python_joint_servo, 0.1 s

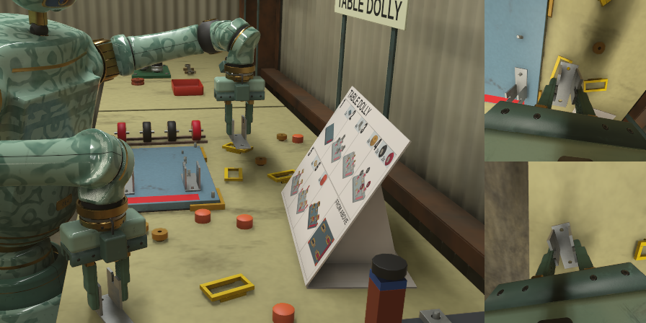R joints 104 67 -89 95 -126 109 -151, 534 -410 28, 0 0 -100, 60 80 0, 33. L joints 119 42 -92 104 140 -117 41, 523 194 121, 0 1 -100, 87 50 0, 34. Torso joints 188. Base. Camera 954 -1043 495, -30 89 -33, 94 33 2
right.servo_j([1.811, 1.169, -1.550, 1.654, -2.198, 1.901, -2.628])
right.gripper.move(0.033)
left.servo_j([2.074, 0.742, -1.599, 1.811, 2.446, -2.038, 0.707])
left.gripper.move(0.034)
torso.move(0.188)
base.move(0.000, 0.000, 0.000)

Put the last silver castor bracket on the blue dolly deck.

right.servo_j([1.855, 1.167, -1.544, 1.699, -2.207, 1.964, -2.605])
right.gripper.move(0.023)
left.servo_j([2.076, 0.743, -1.599, 1.812, 2.447, -2.038, 0.708])
left.gripper.move(0.023)
